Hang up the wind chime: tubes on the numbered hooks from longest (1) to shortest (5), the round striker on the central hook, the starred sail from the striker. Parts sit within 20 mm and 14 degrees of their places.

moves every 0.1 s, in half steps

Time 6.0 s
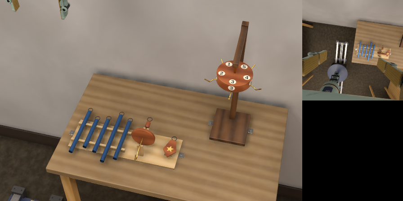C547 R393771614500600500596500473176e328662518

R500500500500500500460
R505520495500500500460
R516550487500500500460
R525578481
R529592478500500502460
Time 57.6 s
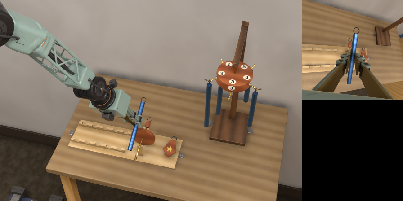C547 R475870569541586531587473460016e387697511

R588452449540504485500
R590454449538502485500
R592452446538500485500
R594452446538498487500
R592452446538498487500
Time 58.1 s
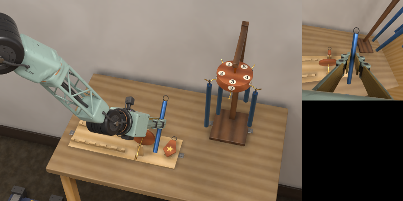C547 R498857555551566555583477450016e399699488

R591452445539496489500
R591452445541496488500
R591454443541494488500
R589452445539496489500
R589450443539496489500
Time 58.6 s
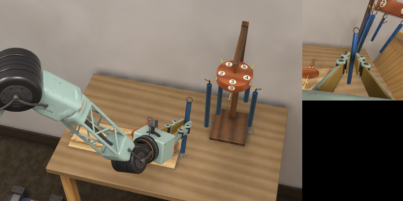C547 R521844541553540575584487447016e413711467

R589450445539494489500
R592452446541494490500
R592452448541494490500
R586456462537496489500
R577460478533498490500
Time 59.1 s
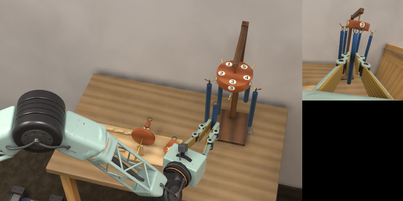C547 R544831527549512586587497451016e426731451

R558474506523500494500
R537488524513502495500
R517496525
R506500513
hold
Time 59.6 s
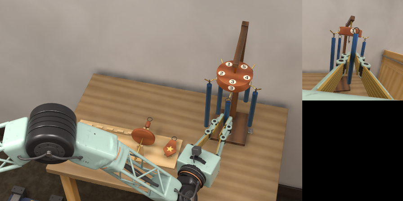C547 R552827530549500587587500451016e430741452

hold
R500502500500500500500
R500502502
R502504510
R506508519
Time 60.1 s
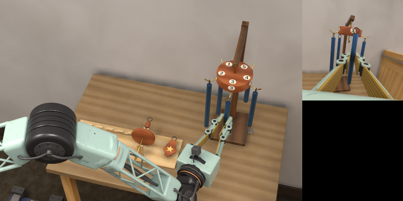C547 R552827530549500587587500451016e430741453

R506512523
R506514523502502500500
R504516520
R503518518
R503518516
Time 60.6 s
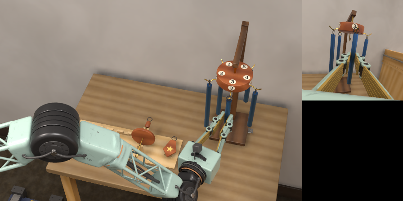C547 R554831536549499587587500451016e431745456

R504518511
R503512508
hold
hold
hold
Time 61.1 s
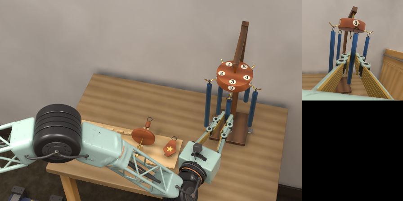C547 R554833538550499587587500450016e432748458

R500500498498498500516
hold
hold
hold
hold
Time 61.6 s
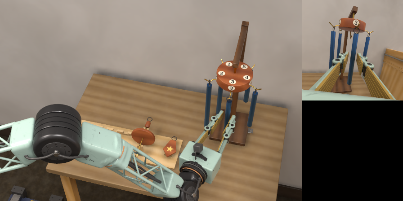C547 R554833537549500587587500451032e432748457

hold
R488500480
R477502462500502502500
R465502456496504509500
R458508471491504518500
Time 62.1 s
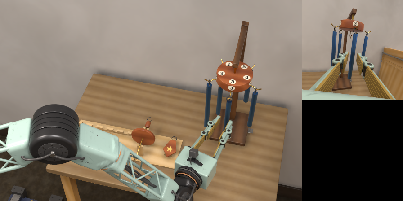C547 R550834531551502586586502449032e431743454

R456508494486508525500
R457514512481510532500
R458516528480510534500
R459516530478512535500
R459516532478514535500
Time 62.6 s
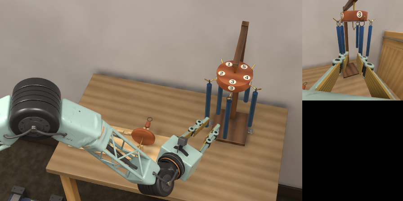C547 R539838534555526579578516440032e421722460

R458514536478514533500
R456518539478516533500
R454520539478518533500
R450518540478518533500
R446520540477520531500
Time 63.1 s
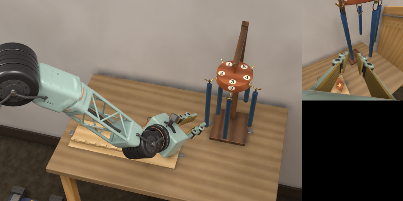C547 R528842544555553565563525426032e409706473

R444522541479522528500
R439524544478524526506
R437528544478526524500
R433528545478528522500
R433530543481528518500
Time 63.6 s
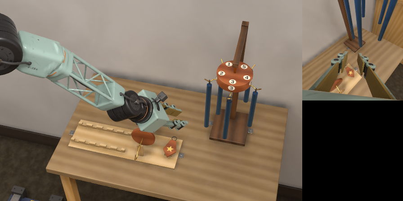C547 R514848553552572545542524413038e397697491

R434532539483528515500
R435532534484526513500
R441528531485524509500
R444528527487522506500
R440532527489522504500
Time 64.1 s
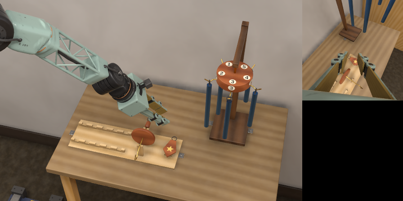C547 R498856563551583521516515402038e388696507

R425540534486528503500
R412548539484532501500
R404554540484534499500
R407558533487534496500
R414560530489532494500
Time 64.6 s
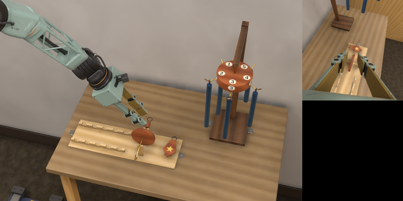C547 R476867573554584498489505401038e377701529

R429560523488528492500
R456558514491520494500
R481550506495512497500
R496530501
hold
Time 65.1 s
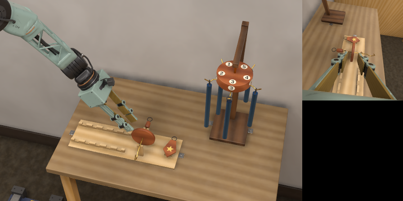C547 R466880576557581484473500404038e374712544

R500500500500500500500
hold
R500500500
R504504497
R517522493
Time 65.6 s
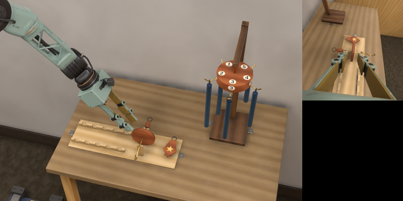C547 R466880576557581484473500404038e374712544

R527540491
R529544493
R524534496500500500500
R518524497
R513518495
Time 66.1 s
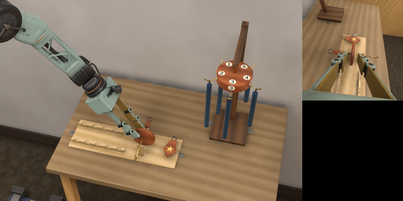C547 R472889574556581483473499404038e380720545

R508510499
R502502500
hold
R500498500500500500462
R500500500
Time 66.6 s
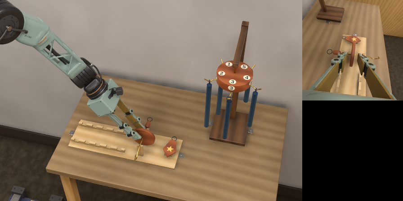C547 R473890574556581484473500404038e381721545

hold
hold
hold
hold
hold
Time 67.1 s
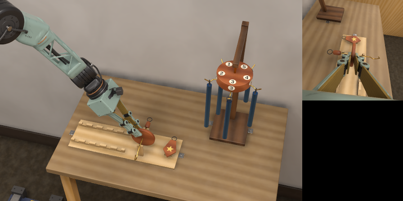C547 R473890574556581484473500404011e381721545

hold
R500476500
R502450500502500500500
R512428490507500503500
R528430477512502508500
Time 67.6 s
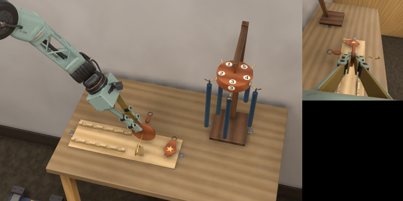C547 R475880573556581486473502404011e379715541

R553448456523504514500
R570468440532504517500
R580486428539502515500
R580490428541502511500
R574494427542502507500
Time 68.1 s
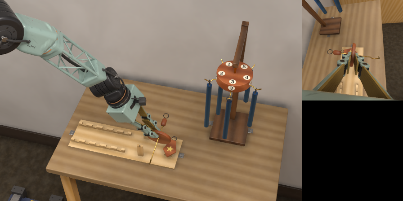C547 R493873557547588509468526409011e391705516

R570502428540502505500
R568502428541502501500
R572502430540502499500
R575504431542502496500
R567508433540504495500
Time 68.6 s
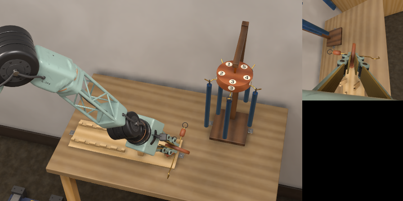C547 R510874539547580538466556424011e406708489

R569506445541506490500
R567510455540508486500
R571510475538510483500
R572512493538512483500
R574510517535512481500
